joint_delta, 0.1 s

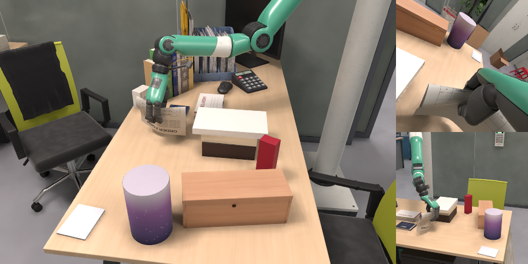R joints -24 33 64 20 -76 -52, 674 347 843, 3 -16 -99, 28 95 -14, 0, tips 22 54 149, 29 72 153, 6 72 151. Camera 430 1356 1452, 8 -83 -55, -100 -10 0

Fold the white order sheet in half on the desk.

R492523485435435509500t502512496i500489497m500497499
